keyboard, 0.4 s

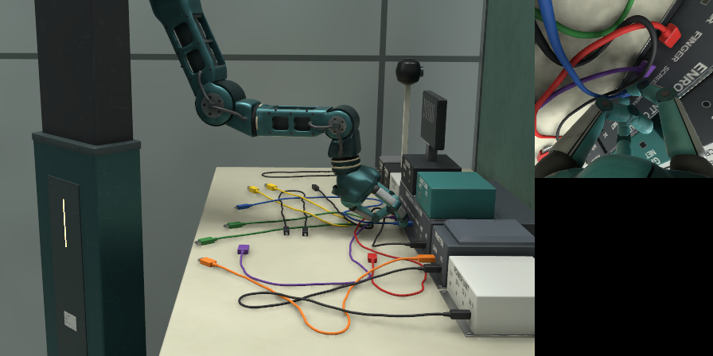R 275 452 1521, 74 67 -3, 67 -74 2, 22, tips 0 29 105, 12 7 150, -12 7 150. Base. Camera 480, 0 23 97, 100 -1 0

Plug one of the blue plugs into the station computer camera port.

> z14 thumb 0 0 1 index 22 14 5 middle -22 13 5
